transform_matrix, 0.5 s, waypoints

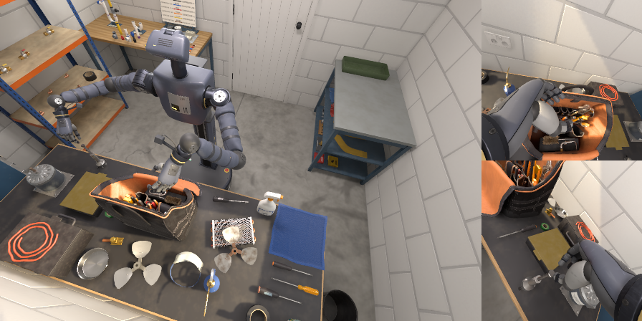R 407 -555 285, 3 3 -100, 86 50 4, 7, tips 15 31 125, 15 64 125, 6 43 74, -10 40 66, -21 39 60. L 586 128 538, 8 -76 -65, -93 -28 22, 49, tips 15 -15 124, 21 -79 125, 4 -79 126, -12 -80 122, -27 -82 109. Base. Camera 844 532 1250, -53 -12 -84, -29 95 5
right matrix: -0.502 0.864 0.033 0.407 0.865 0.501 0.029 -0.555 0.008 0.044 -0.999 0.285; gripper: 0.007; thumb: 0.015 0.031 0.125; index: 0.015 0.064 0.125; middle: 0.006 0.043 0.074; ring: -0.010 0.040 0.066; little: -0.021 0.039 0.060
left matrix: 0.347 -0.935 0.078 0.586 -0.587 -0.281 -0.759 0.128 0.732 0.218 -0.646 0.538; gripper: 0.049; thumb: 0.015 -0.015 0.124; index: 0.021 -0.079 0.125; middle: 0.004 -0.079 0.126; ring: -0.012 -0.080 0.122; little: -0.027 -0.082 0.109
base: 0.000 0.000 0.000

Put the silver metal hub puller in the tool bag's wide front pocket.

right matrix: 0.018 0.997 0.070 0.407 0.996 -0.024 0.087 -0.556 0.089 0.068 -0.994 0.274; gripper: 0.018; thumb: 0.015 0.024 0.124; index: 0.015 0.070 0.126; ring: -0.010 0.040 0.067
left matrix: 0.347 -0.935 0.078 0.586 -0.587 -0.281 -0.759 0.129 0.732 0.217 -0.646 0.539; index: 0.021 -0.080 0.125; ring: -0.012 -0.079 0.122
